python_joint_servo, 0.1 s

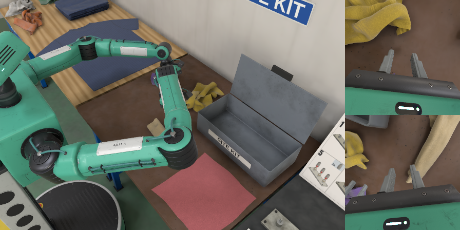R joints 109 43 -105 106 -84 81 -58, 592 -198 128, 13 0 -99, -87 -48 -11, 34. L joints 86 11 -85 60 100 -74 -41, 729 -38 61, 0 -39 -92, -100 -4 2, 39. Torso joints 510. Base. Camera 48 -903 1012, 42 56 -71, 78 -62 -2
right.servo_j([1.907, 0.749, -1.829, 1.845, -1.459, 1.416, -1.004])
right.gripper.move(0.034)
left.servo_j([1.509, 0.198, -1.490, 1.054, 1.750, -1.299, -0.712])
left.gripper.move(0.039)
torso.move(0.510)
base.move(0.000, 0.000, 0.000)

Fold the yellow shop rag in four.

left.servo_j([1.490, 0.170, -1.469, 0.991, 1.757, -1.286, -0.801])
